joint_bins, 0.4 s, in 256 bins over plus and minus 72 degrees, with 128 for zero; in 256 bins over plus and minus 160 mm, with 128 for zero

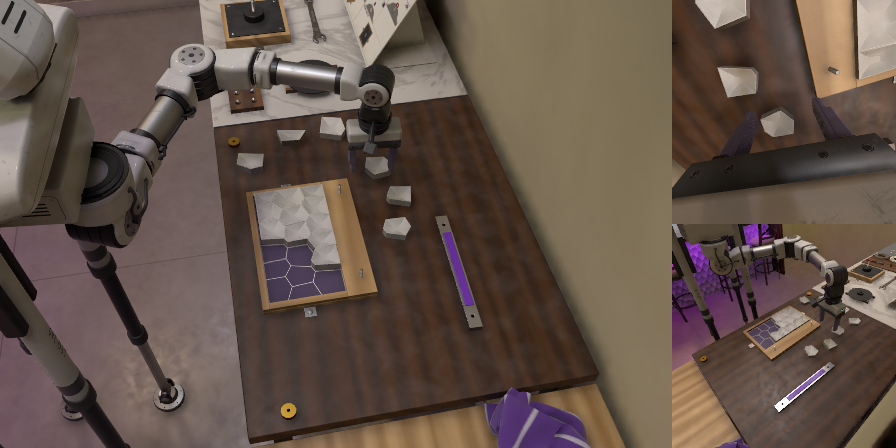R joints -72 94 90 89 86 90 73, 738 261 71, 0 -1 -100, -100 -1 0, 73. Torso joints 638. Base. Camera 574 -752 1154, 5 62 -78, 100 -8 0

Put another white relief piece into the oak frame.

133 126 131 111 130 127 142 170 128 128 128 128
